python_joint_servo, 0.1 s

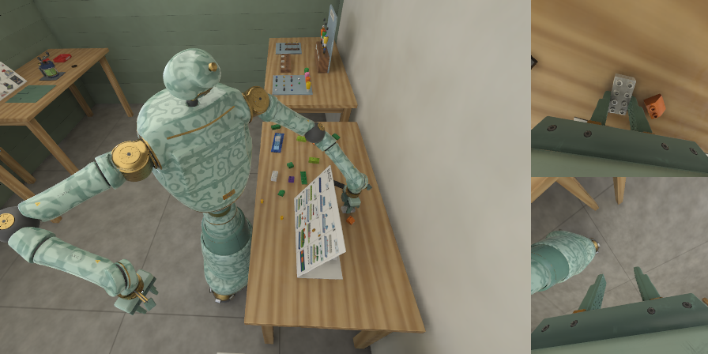R joints 67 93 -92 124 -128 79 164, 282 -432 223, 0 -1 -100, 48 -88 1, 50. L joints 42 47 -62 48 92 -69 70, 438 488 21, 1 -1 -100, 81 -59 1, 31. Torso joints 438. Base. Camera 733 -282 1087, -52 42 -74, 66 75 -3
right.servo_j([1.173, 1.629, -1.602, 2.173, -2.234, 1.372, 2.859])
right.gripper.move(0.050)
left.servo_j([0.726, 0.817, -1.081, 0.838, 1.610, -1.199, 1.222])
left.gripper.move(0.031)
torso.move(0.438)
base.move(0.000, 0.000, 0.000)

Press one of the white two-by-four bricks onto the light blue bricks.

right.servo_j([1.173, 1.629, -1.602, 2.174, -2.234, 1.372, 2.859])
left.servo_j([0.729, 0.868, -1.079, 0.920, 1.620, -1.234, 1.275])
left.gripper.move(0.021)
